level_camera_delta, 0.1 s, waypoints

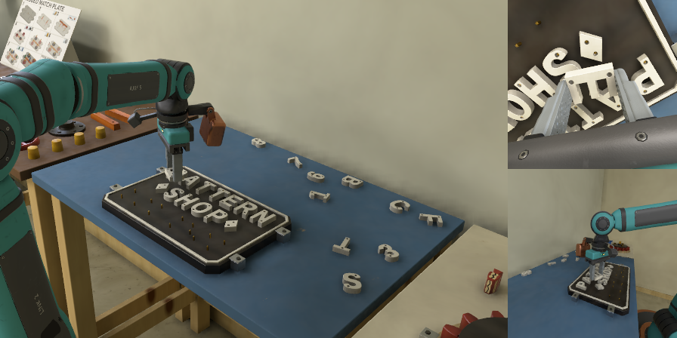R -165 582 1145, 0 100 0, -38 0 92, 46. Camera 652, 2 44 90, 100 -4 0

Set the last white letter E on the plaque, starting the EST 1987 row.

R460500480500556500490
